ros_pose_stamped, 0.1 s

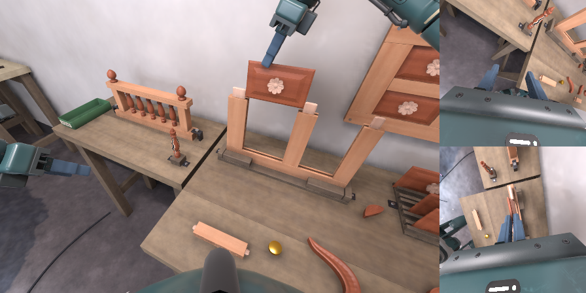R 582 -114 349, 12 30 -95, 90 -43 -3, 5. L 392 321 176, 44 -43 -79, -26 -90 35, 58. Base. Head 0 42. Camera 113 -1 500, 74 0 -67, 0 -100 0
right_pose: {position: {x: 0.5820, y: -0.1141, z: 0.3494}, orientation: {x: -0.837, y: -0.522, z: -0.132, w: 0.099}}
right_gripper: {position: 0.0051}
left_pose: {position: {x: 0.3919, y: 0.3207, z: 0.1760}, orientation: {x: 0.942, y: -0.082, z: 0.250, w: 0.209}}
left_gripper: {position: 0.0576}
base: {forward: 0.0000, left: 0.0000, turn_left: 0.000}
head: {pan: 0.000, tilt: 0.733}

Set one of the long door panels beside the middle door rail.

right_pose: {position: {x: 0.5810, y: -0.1142, z: 0.3434}, orientation: {x: -0.836, y: -0.522, z: -0.134, w: 0.102}}
right_gripper: {position: 0.0004}
left_pose: {position: {x: 0.3919, y: 0.3212, z: 0.1758}, orientation: {x: 0.942, y: -0.082, z: 0.250, w: 0.209}}
base: {forward: -0.0002, left: 0.0000, turn_left: 0.000}
head: {pan: 0.001, tilt: 0.731}
